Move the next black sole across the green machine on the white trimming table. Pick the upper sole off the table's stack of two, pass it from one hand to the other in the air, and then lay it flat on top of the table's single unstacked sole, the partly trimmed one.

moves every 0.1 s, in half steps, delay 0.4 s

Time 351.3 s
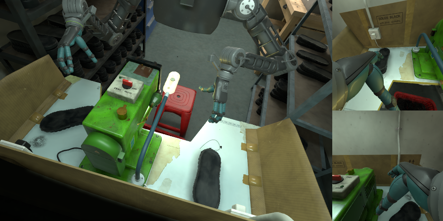C554 R439617384543577454453476415096t515488623i521606624m504606625r487607622e441648491 L561646368461592504483489598096t515536607i521370607m504370608r487369605e660619423

R500458500e500458500 Le499468513
R500462500e500460502 Le499468513
R500464500e503460503 L500500502e499468511
R500466500e503462503 Le499470511
R500470500e502468501 Le498474509
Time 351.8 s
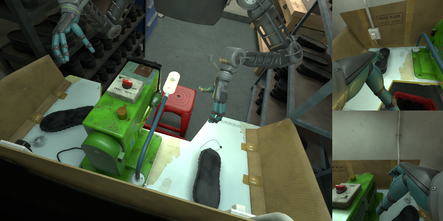C554 R439605384543577454453476415096t515488623i521606624m504606625r487607622e441637491 L561646368461592504483489598096t515536607i521370607m504370608r487369605e660610426

R500474500e500474500 Le498480507
R500478500e500478500 Le499484504
R500482500e500484500 L500498500
R500488500e500488500
R500494500
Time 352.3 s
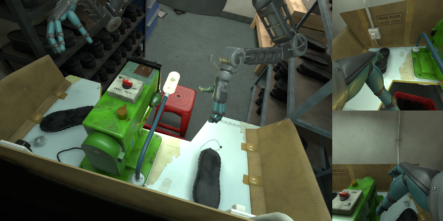C554 R439596384543577454453476415096t515488623i521606624m504606625r487607622e441627491 L561646368461592504483489598096t515536607i521370607m504370608r487369605e660603429

hold
hold
L507502488498490500500t500492507i500512510m500512510r500512510
L514508474494480501500t500488510
L517512463494474501500t500490508i500507505m500506505r500506505
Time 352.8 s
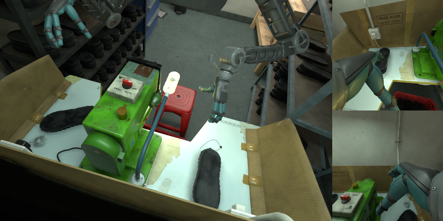C554 R439593384543577454453476415096t515488623i521606624m504606625r487607622e441625491 L561646368461592504483489598096t515536607i521370607m504370608r487369605e659601429

L520514458492468502500t500494504i500503501m500500499r500504502
L521516453492464502500t500503497i500502501m500502501r500502501
L521518453492464502500t500502498i500502502
L521516451490464502500t500501499
L521518451490464502500m500501501
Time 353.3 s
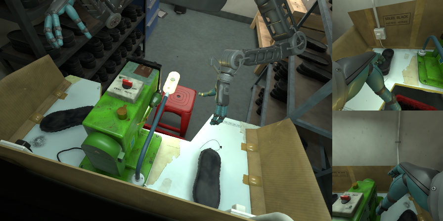C554 R439593384543577454453476415096t515488623i521606624m504606625r487607622e441625491 L564648361460592494468492594096t515526615i521380615m504380616r487379613e656605430

L521520453490464502500t500499501
L519522454490464502500t500497502
L519524454492464502500t500489505i500508504m500504502e458524490
L517526452493464504500t500499500i500501500m500500501e455522487
L517528452490464502500t500501500m500499500e451524486
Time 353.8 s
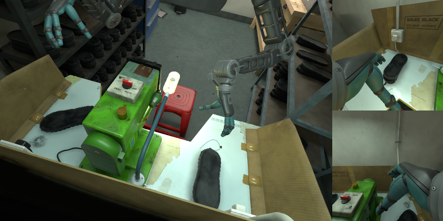C554 R439593384543577454453476415096t515488623i521606624m504606625r487607622e441625491 L570653347463589474438497579096t515526615i521382617m504382618r487381614e647613431

L514532457490464502500i500496498e447524487
L511534462492466502500
L508534467492468502500
L506532474492472502500
L503532481494476501500
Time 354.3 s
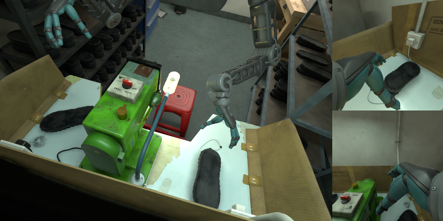C554 R439593384543577454453476415096t515488623i521606624m504606625r487607622e441625491 L575660333472585456416500554096t515523617i521384617m504382619r487381614e635620428

L501528487496480501500
L500520492496486501500
L499512496498492500500
hold
hold
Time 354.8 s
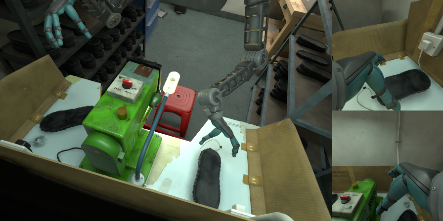C554 R439593384543577454453476415096t515488623i521606624m504606625r487607622e441625491 L577669325484582445404501529096t515524617i521383617m504382619r487381614e622624425

hold
L497518488
L494540475500502500500
L492550467
L492552467500502500500e468494473
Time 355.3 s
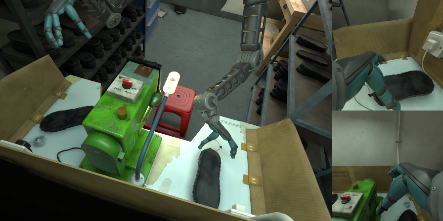C554 R439593384543577454453476415096t515488623i521606624m504606625r487607622e441625491 L577671325486581443403500524096t515524617i521383617m504382619r487381614e620624425

L492548469
L495542472
L493532481
L495522487
L498512492
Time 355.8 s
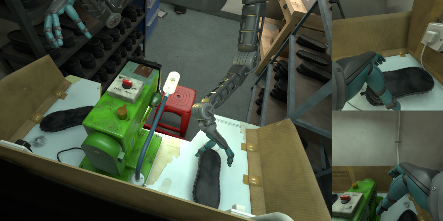C554 R439593384543577454453476415096t515488623i521606624m504606625r487607622e441625491 L575682317486581444403500525096t515524617i521383617m504382619r487381614e612623419

hold
hold
L500500502
Lt500497502i500505504m500507504r500506504
L500502500t500488507i500511507m500513507r500512507
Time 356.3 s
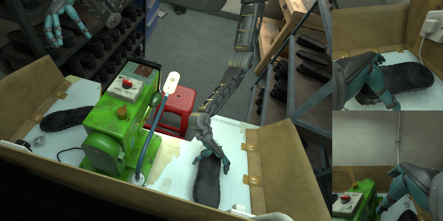C554 R439593384543577454453476415096t515488623i521606624m504606625r487607622e441625491 L574689313485581444403500525096t515524617i521383617m504382619r487381614e607622417

L500502498i500513507m500512506r500512506
L500502498i500516505m500512503r500512504
Lt500487502i500513502m500511500r500511501
Li500510500m500512500r500513500
Lt500495501i500509500m500512500r500512500
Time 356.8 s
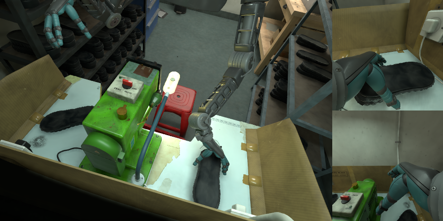C554 R439593384543577454453476415096t515488623i521606624m504606625r487607622e441625491 L574689313486581444403500525096t515515622i521392623m504393625r487391620e606622417

Lt500496502i500505502m500501501r500502500
Lt501478504i500511503m500502501r500504501
Lt502459502i499517501m500505500r500504501
Lt501461501i499520501m500508500
Rt500497499i500504498m500502499 Lt500462501i499525499m500513499
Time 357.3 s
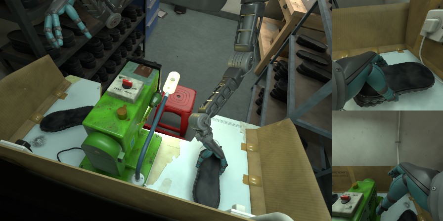C554 R439593384543577454453476415096t515488623i521606624m504606625r487607622e441625491 L574689313486581444403501525088t515509624i521407626m504406625r487405621e606622416

Rt499489495i500513494m500508496r500505498 Lm500514499r501506501
Rt498482490i500519488m500515491r500512493 Lr501506500
Rt501481487i500520486m500516489r500520486 Lm501512499
Rt503486488i500513489m500515488r500515489
Rt500492492i500507492m500511491 Lr500506500
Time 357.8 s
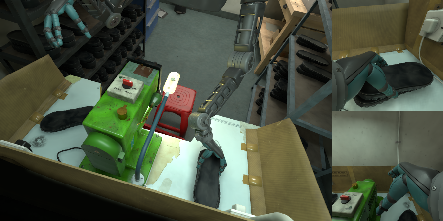C554 R439593384543577454453476415096t515484622i521608623m504609624r487608621e441625491 L573689313486581444403501526079t515501626i521407626m504406625r487405622e606622416

Rt501497496i500503496r500506494
Rt497499499
Rt500504504i500494506m500493506r500495504 L500496502
R494498500502498500500t500511509i500489509m500488509r500490508 L501474506
R489494497t501508507i500497502m500497501r500495505 L503448512i500522499r500507501
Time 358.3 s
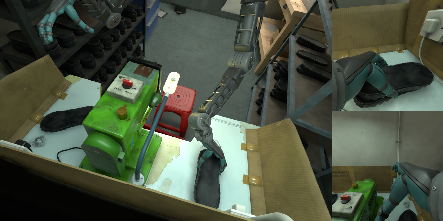C554 R439593384543577454453476415096t515464607i521629607m504630609r487627608e441625491 L574689313486581444403501526078t515501626i521408626m504407625r488406621e606622416

R488490495502498500500t501500500i500496503m500496503r500497502 L506426523500506500500
R496490491504496499500t500500499i500497503m500497503r500498502 L509416537500512500500e571502527
R504490491504496499500t500501500i500496504m500496504 L513412544502516500500e579494527
R510490489504496499500i500497502 L509410543502520500500e574490524
R515490488504496499500m500499500 L502404539500522498500e567484518
